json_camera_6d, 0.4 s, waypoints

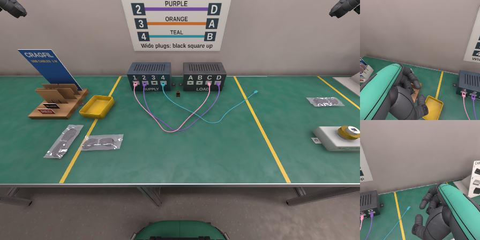R 327 -225 281, -33 39 86, 62 -59 51, 4, tips 17 33 106, 18 61 108, 7 44 74, -10 40 66, -21 39 60. L -336 -226 281, 34 39 86, 63 59 -51, 5, tips 17 -32 107, 18 -61 108, 6 -44 74, -10 -40 66, -22 -39 59. Base. Head 0 35. Camera 388, 0 -65 -76
{"right": {"position": [0.327, -0.225, 0.281], "rotation": [-0.709, -0.704, 0.044, 0.622, -0.593, 0.512], "gripper": 0.004, "thumb": [0.017, 0.033, 0.106], "index": [0.018, 0.061, 0.108], "middle": [0.007, 0.044, 0.074], "ring": [-0.010, 0.040, 0.066], "little": [-0.021, 0.039, 0.060]}, "left": {"position": [-0.336, -0.226, 0.281], "rotation": [0.701, -0.712, 0.045, 0.629, 0.587, -0.510], "gripper": 0.005, "thumb": [0.017, -0.032, 0.107], "index": [0.018, -0.061, 0.108], "middle": [0.006, -0.044, 0.074], "ring": [-0.010, -0.040, 0.066], "little": [-0.022, -0.039, 0.059]}, "base": [0.000, 0.000, 0.000], "head": [-0.001, 0.617]}

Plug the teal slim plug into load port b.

{"right": {"position": [0.327, -0.225, 0.281], "rotation": [-0.709, -0.704, 0.044, 0.622, -0.593, 0.512], "gripper": 0.004, "thumb": [0.017, 0.032, 0.107], "index": [0.018, 0.062, 0.108], "middle": [0.007, 0.044, 0.074], "ring": [-0.010, 0.040, 0.066], "little": [-0.021, 0.039, 0.060]}, "left": {"position": [-0.336, -0.226, 0.281], "rotation": [0.701, -0.712, 0.045, 0.629, 0.587, -0.510], "gripper": 0.005, "thumb": [0.018, -0.032, 0.106], "index": [0.018, -0.062, 0.108], "middle": [0.006, -0.044, 0.074], "ring": [-0.010, -0.041, 0.066], "little": [-0.021, -0.039, 0.059]}, "base": [0.000, -0.123, 0.002], "head": [-0.001, 0.617]}
